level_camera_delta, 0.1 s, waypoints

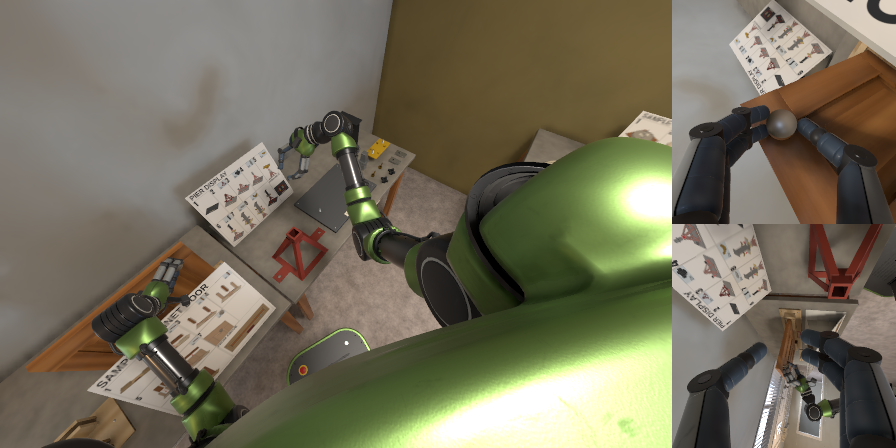R -169 588 571, -55 77 -31, 73 27 -63, 36, tips 0 -27 146, 12 26 146, -12 26 147. L -491 676 250, -11 45 89, -34 82 -46, 29, tips 0 23 145, 12 -24 146, -12 -23 147. Base. Camera 960, 0 86 52, 100 0 0

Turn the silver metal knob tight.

R500501501499499498499t500500500i500501500m500501500 L500501500504500498492t500497500i500505500m500505500 B500500500
